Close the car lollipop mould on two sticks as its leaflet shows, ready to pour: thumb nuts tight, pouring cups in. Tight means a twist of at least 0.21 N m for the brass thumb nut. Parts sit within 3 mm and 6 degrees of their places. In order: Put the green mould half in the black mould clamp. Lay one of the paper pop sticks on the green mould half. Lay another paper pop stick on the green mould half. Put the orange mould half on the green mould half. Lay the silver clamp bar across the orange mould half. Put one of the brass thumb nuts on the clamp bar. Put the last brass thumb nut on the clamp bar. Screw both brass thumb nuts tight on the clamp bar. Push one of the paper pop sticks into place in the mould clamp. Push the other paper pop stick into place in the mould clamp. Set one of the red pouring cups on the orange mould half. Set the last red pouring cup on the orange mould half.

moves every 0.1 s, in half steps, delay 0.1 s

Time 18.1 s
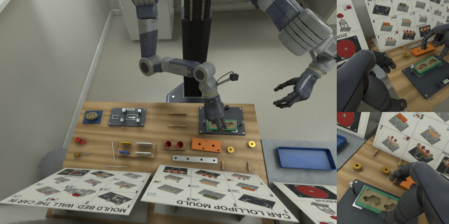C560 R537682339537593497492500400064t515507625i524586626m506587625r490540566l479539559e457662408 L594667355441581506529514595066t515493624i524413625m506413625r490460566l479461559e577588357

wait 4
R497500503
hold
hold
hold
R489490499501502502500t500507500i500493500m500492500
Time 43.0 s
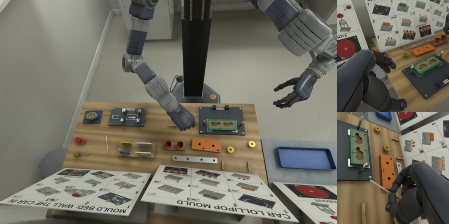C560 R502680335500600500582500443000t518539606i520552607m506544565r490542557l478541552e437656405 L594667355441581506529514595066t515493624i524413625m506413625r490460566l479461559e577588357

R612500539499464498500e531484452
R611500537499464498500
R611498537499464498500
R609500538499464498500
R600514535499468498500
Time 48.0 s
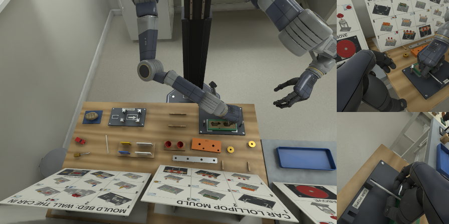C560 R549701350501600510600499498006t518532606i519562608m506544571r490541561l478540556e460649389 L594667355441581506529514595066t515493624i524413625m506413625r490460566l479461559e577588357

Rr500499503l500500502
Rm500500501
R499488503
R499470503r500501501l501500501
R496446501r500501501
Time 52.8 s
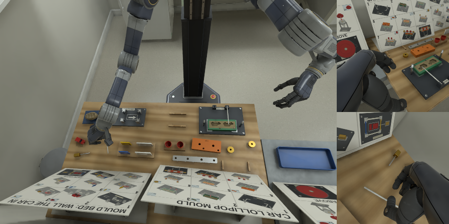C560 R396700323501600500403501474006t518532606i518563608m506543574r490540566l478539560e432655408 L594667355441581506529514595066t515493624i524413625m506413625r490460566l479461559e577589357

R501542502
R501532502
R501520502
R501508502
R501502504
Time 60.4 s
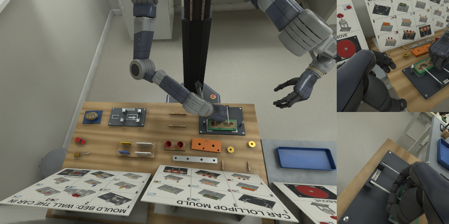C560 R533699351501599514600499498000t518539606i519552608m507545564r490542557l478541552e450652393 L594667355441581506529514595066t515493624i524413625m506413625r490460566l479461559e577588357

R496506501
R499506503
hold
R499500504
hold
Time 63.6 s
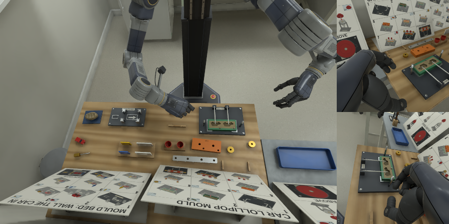C560 R493673351529592525583489446007t518532606i518563608m506544574r490540566l479539560e434659416 L594667355441581506529514595066t515493624i524413625m506413625r490460566l479461559e577589357

R380484501519546487500e490508545
R385484502517542488500e492504534
R396486503515538489500e492502526
R417488502511532490500
R442492502508522493500
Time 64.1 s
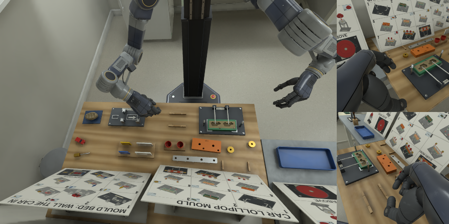C560 R463669351550583523553491416007t518532606i518563608m506544574r490540566l479539560e433662428 L593667355441581506529514595066t515493624i524413625m506413625r490460566l479461559e577589357

R466496500506512498500
hold
hold
R501498502500500500500
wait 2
L504500505502500499500
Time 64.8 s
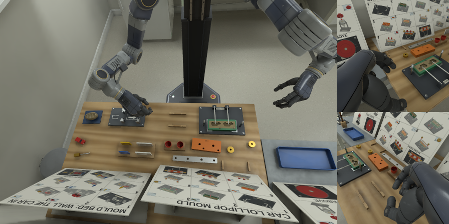C560 R457668351554582521546493412007t518532606i518563608m506544574r490540566l479539560e432662430 L594667355441581506529514595066t515493624i524413625m506413625r490460566l479461559e577589357

L509504508505498496500
L514508510508494493500e491516499
L520510515514492491500e480524496
L525510519517492488500e478532497
L532510521518490486500e479536499
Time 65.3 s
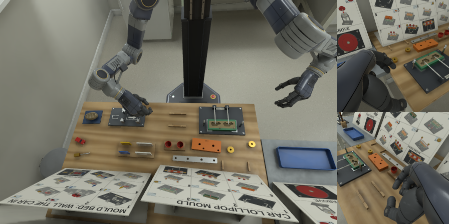C560 R457668351554582521546493412007t518532606i518563608m506544574r490540566l479539560e432662430 L597669357445583510526506596066t515493624i524413625m506413625r490460566l479461559e575592356

L538510521522488482500e472538499
L544506519523488480500e468542500
L545502517522486476500e470548504
L549496513520484472500e466552507
L549488509521486468500e461558511
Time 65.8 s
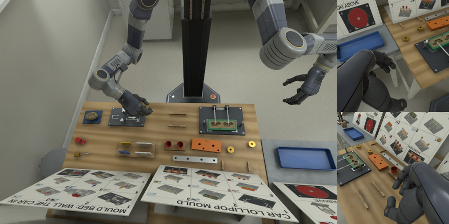C560 R457668351554582521546493412007t518532606i518563608m506544574r490540566l479539560e432662430 L610671362460589522511481597066t515493624i524413625m506413625r490460566l479461559e566606357

L548480499518486465500e459562516
L545472489513488464500e463566521
L539464479510490461500e463568527
L529458465506492460500e462568531
L514452453500496460500e464568537
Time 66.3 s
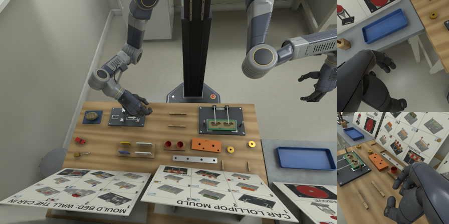C560 R457668351554582521546493412007t518532606i518563608m506544574r490540566l479539560e432662430 L623664359489594532490467594066t515493624i524413625m506413625r490460566l479461559e556624363

L498448442495500460500e468568542
L478448432492504463500e469568548
L455450426487510466500e475566552
L435452424484514470500e480562555
L412460424483518474500e485558556
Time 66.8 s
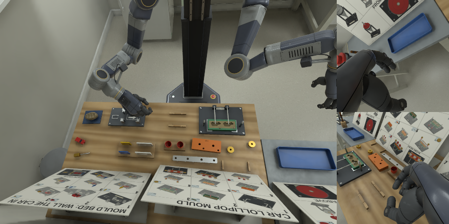C560 R457668351554582521546493412007t518532606i518563608m506544574r490540566l479539560e432662430 L620651343521594526483477596066t515493624i524413625m506413625r490460566l479461559e549639373

L390470427480524479500e490556558
L373482432479528486500e496552558
L355498438478530497500e504546558
L338518444480530509500e512542555
R501500504 L328540451484530522500e519536551
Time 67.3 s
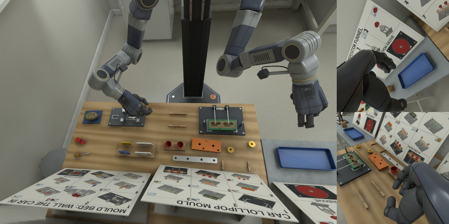C560 R457668351554582521546493412007t518532606i518563608m506544574r490540566l479539560e432662430 L584645320539592498506499600066t515493624i524413625m506413625r490460566l479461559e548655392

L332560463490526535500e523530543
L347570477498518545500e524524534
L370570490505510549500e521520527
L393564501510504549500e520514521
L413556505513500546500e517512520
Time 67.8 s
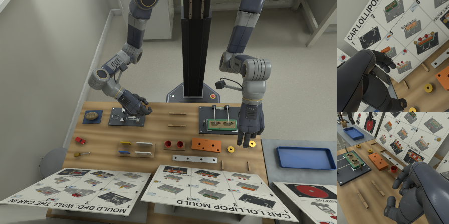C560 R457668351554582521546493412007t518532606i518563608m506544574r490540566l479539560e432662430 L540662312504600491522507597066t515494624i524413625m506413625r490460566l479461559e554662402

L431546508513498540500e515508514
L444538510513496534500e513508513
L457530510512494530500e509506510
L469522508509496522500e507504508
L481514506507496515500e505502503
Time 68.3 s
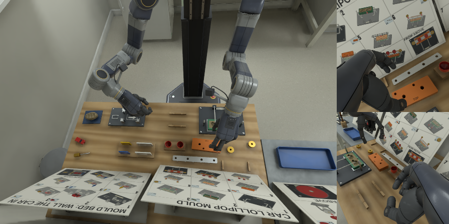C560 R457668351554582521546493412007t518532606i518563608m506544574r490540566l479539560e432662430 L522673315474596503518502598066t515494624i524413625m506413625r490460566l479461559e557664405

L491508505505498509500
hold
hold
hold
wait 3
L504498501
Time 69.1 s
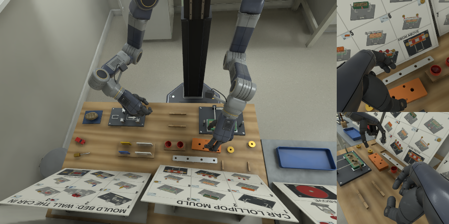C560 R457668351554582521546493412007t518532606i518563608m506544574r490540566l479539560e432662430 L519675316466594506517500599066t515494624i524413625m506413625r490460566l479461559e557664405

hold
hold
hold
L501514504
L501532504
L501552502
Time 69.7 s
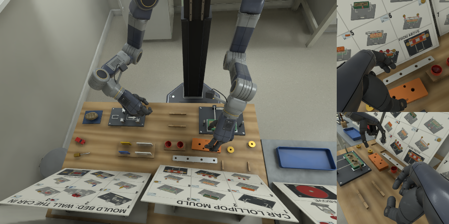C560 R457668351554582521546493412007t518532606i518563608m506544574r490540566l479539560e432662430 L519678316467594506517500599066t515494624i524413625m506413625r490460566l479461559e558665407

L501566502
L499572503
L497566503498498501500
L499556503
L501544502
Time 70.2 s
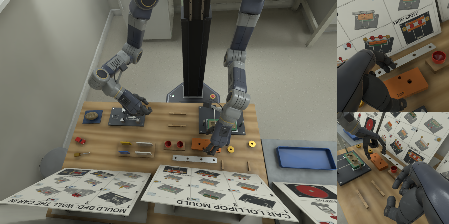C560 R457668351554582521546493412007t518532606i518563608m506544574r490540566l479539560e432662430 L519696316466594506517500599066t515494624i524413625m506413625r490460566l479461559e560666412

L501530502
L501518502
hold
hold
Lt500496500i500505500m500504500
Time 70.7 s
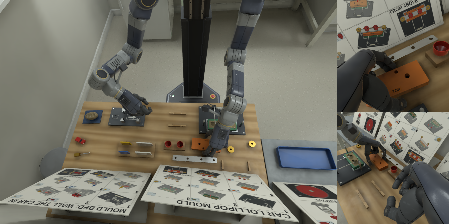C560 R457668351554582521546493412007t518532606i518563608m506544574r490540566l479539560e432662430 L519701316466594505516500599066t515494624i524413625m506413625r490460566l479461559e560667413

Lt500495500m500505500
Lt500495500i500505500
Lt500495500i500505500m500505500
Lt500496500i500501500m500505500
Lt500496500i500499500m500505500
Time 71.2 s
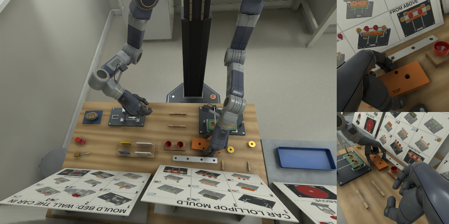C560 R457668351554582521546493412007t518532606i518563608m506544574r490540566l479539560e432662430 L518701316466594505516501599055t515488624i524418625m506417625r490460566l479461559e560667413

Lt500501500m500505500
Lt500489498i499507499m500505499r500500499
Lt501475495i499514498m500511497r500500497l500500498
Lt503464490i498518497m499516495l501500497
L503498501t503466491m499517496r500500497
L503484501t503465490i499519497m499518495r500500497l501499497
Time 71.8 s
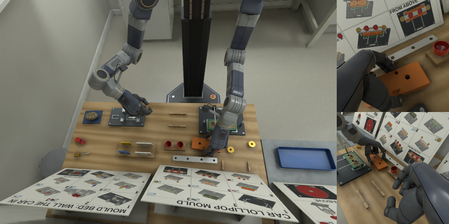C560 R457668351554582521546493412007t518532606i518563608m506544574r490540566l479539560e432662430 L518702316466594505516500599048t515484624i523421625m506420624r490460563l479461557e560667413

L503466501i499519497r500500497
L500438500m500518496r500500497l500500498
L504420505r500500497l500500498
L517418520
L533430537501498502500
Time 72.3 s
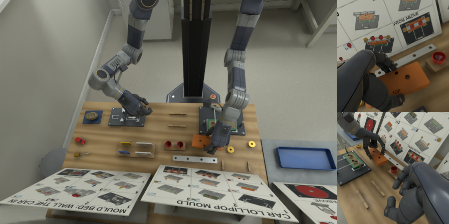C560 R457668351554582521546493412007t518532606i518563608m506544574r490540566l479539560e432662430 L519688317466594505516501599048t515484624i524421625m506421625r490460559l479461553e560666411

L554458560501494502500m499518495r500499498l500499499
L570486578500492500500
L574504583500492500500
L567514575502492499500r499499499l500499499
L543534549
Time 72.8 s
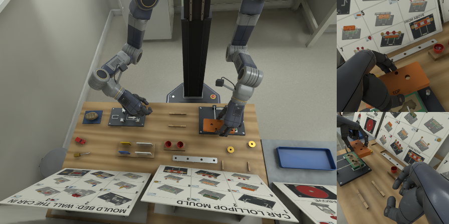C560 R457668351554582521546493412007t518532606i518563608m506544574r490540566l479539560e432662430 L535681335466594503510501600048t515484624i524421625m506421625r490459557l479459552e566669430

L520550521500498500500
L506548506r500498499
L503532503
L501514502
L501502502
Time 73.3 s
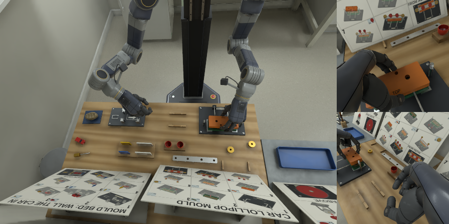C560 R457668351554582521546493412007t518532606i518563608m506544574r490540566l479539560e432662430 L539692339466594502508500600048t515484624i524421625m506421625r490457556l478459551e568669437

hold
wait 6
L500498500
L498500501500498500500
L498500501
L500500500499498498500
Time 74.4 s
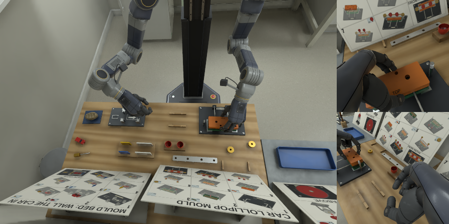C560 R457668351554582521546493412007t518532606i518563608m506544574r490540566l479539560e432662430 L539692339466594502507500600048t515484624i524421625m506421625r490457556l478459551e568669437

L500500500
L501502502
L503504501
L503506501
L501508502
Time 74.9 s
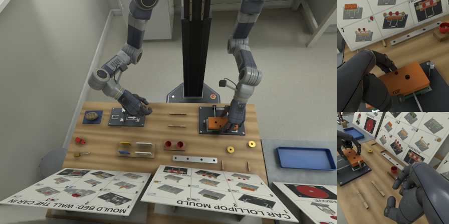C560 R457668351554582521546493412007t518532606i518563608m506544574r490540566l479539560e432662430 L539693339467594502507501600048t515484624i524421625m506421625r490457556l478459551e568669437

L501508502
L501504502
hold
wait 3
L501500504
hold
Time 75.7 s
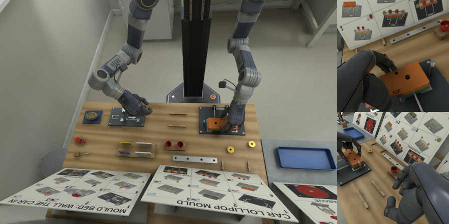C560 R457668351554582521546493412007t518532606i518563608m506544574r490540566l479539560e432662430 L539694339467594502507501600048t515484624i524421625m506421625r490457556l478459551e568669438

hold
hold
Rt499491500i499508500 L501502502t502481497i499509499m500509498
Lt500501500i500501500m500501500
Ri499507500 Lt500501500i500499500m500499500
Lt500502500i500497500m500497500
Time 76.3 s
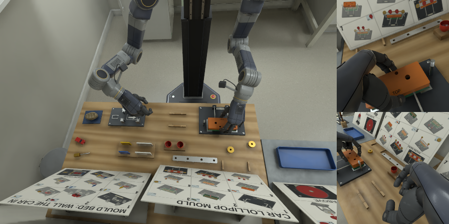C560 R457668351554582521546493412019t517523606i517571608m506544574r490540566l479539560e432662430 L539695339467594501507501600052t515487624i524420625m506420625r490457556l478459551e568669438

L501500502t500503500i500496500m500496500
Lt500509500i500492500m500492500r500501502l500501502
L503498501500500500500t500507500i500495500m500495500r500500504l501503503
Lt500504500i500498500m500498500r500501504l500502505
Lt500499500r500503504
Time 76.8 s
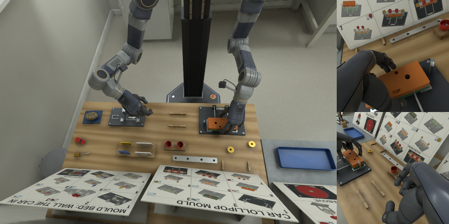C560 R457668351554582521546493412020t517523606i517572608m506544574r490540566l479539560e432662430 L539695339467594502507500600066t515494624i524413625m506413625r490457560l479461554e568669438

Lt500499500r500503504l500500502
Lr500501505l501500502
hold
L501488502r500500502l501500502
L501472502r500500501l500500502
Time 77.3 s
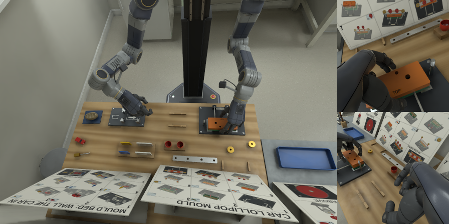C560 R457668351554582521546493412020t517523606i517572608m506544574r490540566l479539560e432662430 L539694339467594502507500600065t515493624i524413625m506413625r490460565l479461558e568669438

L494452496499500498500
L486432483501500496500
L467438463501502489500
L441468435498502482500
L424490417499502477500
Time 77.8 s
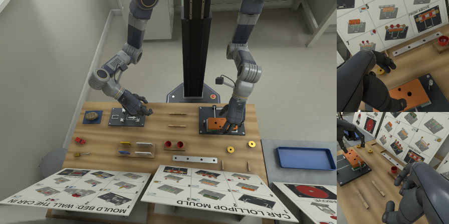C560 R457668351554582521546493412020t517523606i517572608m506544574r490540566l479539560e432662430 L532681330475597502507500600065t515493624i524413625m506413625r490460566l478461559e564669422

L421496414498502475500
L421498414496502476500
L422500416496502476500
L435514429496500480500
L457542451496500487500
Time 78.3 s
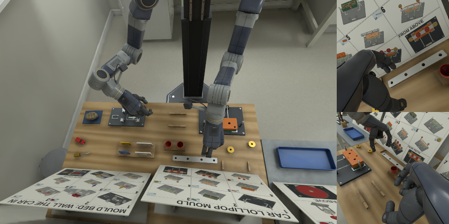C560 R457668351554582521546493412020t517523606i517572608m506544574r490540566l479539560e432662430 L513681308495600501509499600065t515493624i524413625m506413625r490460566l478461559e553661400

L477556474498502492500
L493550492
L501532502
L503514503
hold
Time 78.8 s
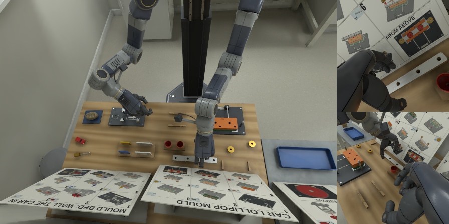C560 R457668351554582521546493412020t517523606i517572608m506544574r490540566l479539560e432662430 L508692303500600500510500600065t515493624i524413625m506413625r490460566l478461559e550658396

hold
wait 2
R503498501
R504498501
hold
L503498501
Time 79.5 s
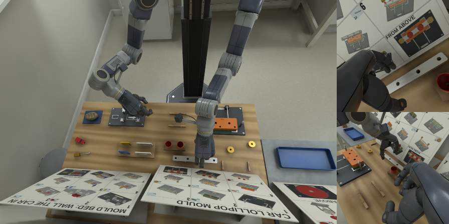C560 R457668351554582521546493412020t517523606i517572608m506544574r490540566l479539560e432662430 L508692303500600500510500600065t515493624i524413625m506413625r490460566l478461559e550658396

R503498503
hold
L503500501
L503514501
R503500501 L503530501
L501536502
L501534504
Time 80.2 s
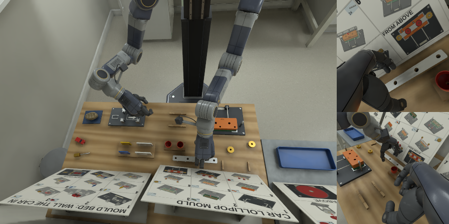C560 R457668351554582521546493412020t517523606i517572608m506544574r490540566l479539560e432662430 L508698303500600500509500600065t515493624i524413625m506413625r490460566l478461559e550659397

L502526506
L502518508
L502508514
L504500518
L504498520
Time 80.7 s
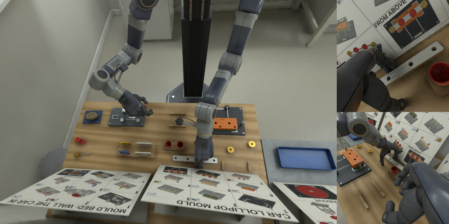C560 R457668351554582521546493412020t517523606i517572608m506544574r490540566l479539560e432662430 L509702305500600500509500600065t515493624i524413625m506413625r490460566l478461559e551660399

L502498520
L502498518
L503500516
L502500508i500501500
hold
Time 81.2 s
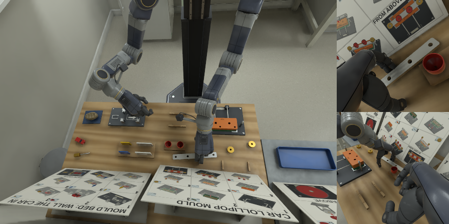C560 R457668351554582521546493412020t517523606i517572608m506544574r490540566l479539560e432662430 L509702309500600500509500600065t515493624i524413625m506413625r490460566l478461559e552662402

L502496499
hold
hold
hold
L501482502
R504498501 L501462502
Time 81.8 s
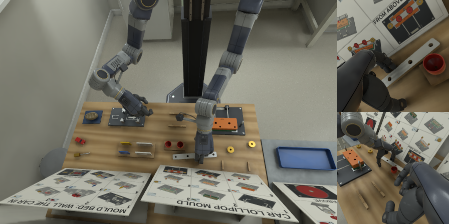C560 R457668351554582521546493412020t517523606i517572608m506544574r490540566l479539560e432662430 L509702309500600500509500600065t515493624i524414625m506413625r490460566l478461559e552662402

R516500491499504504500 L503436501
R530504475499508511500 L508416504
R551510456497512518500 L530416515500502506500
R567514440495518525500 L557428532500504513500
R580516429495522529500 L582454545501506516500
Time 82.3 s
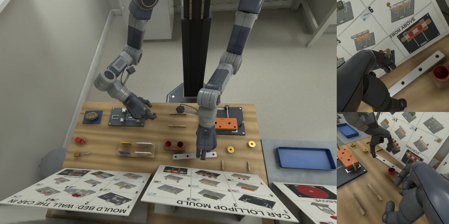C560 R463670345549586518542496409020t517523606i517572608m506544574r490540566l479539560e433662427 L511684310498600499510501599065t515493624i524414625m506413625r490460566l478461559e552661400

R586516423494524532500 L600476554501508521500
R588518421494524532500 L605486556501508521500
R587518419494524532500e507466411 L605486556501508521500
R587518419494524532500 L603488557501508521500
R585520419494524532500 L603488557501508521500
